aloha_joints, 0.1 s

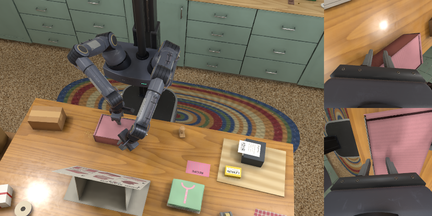R joints -6 60 36 75 133 -76 -37, 506 8 85, -10 0 -99, 99 0 -10, 44. L joints -5 67 -4 48 15 65 147, 656 56 56, 0 -50 -87, -51 -75 43, 30. Torso joints 441. Base. Camera 1435 476 1627, -56 -13 -82, -22 98 -1
[-0.091, 1.165, -0.070, 0.837, 0.261, 1.137, 2.566, 0.27, -0.096, 1.050, 0.627, 1.305, 2.328, -1.329, -0.651, 0.40, 0.441, 0.000, 0.000, 0.000]

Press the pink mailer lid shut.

[-0.091, 1.167, -0.069, 0.833, 0.262, 1.140, 2.566, 0.27, -0.093, 1.064, 0.627, 1.293, 2.337, -1.339, -0.661, 0.40, 0.440, 0.000, 0.000, 0.000]
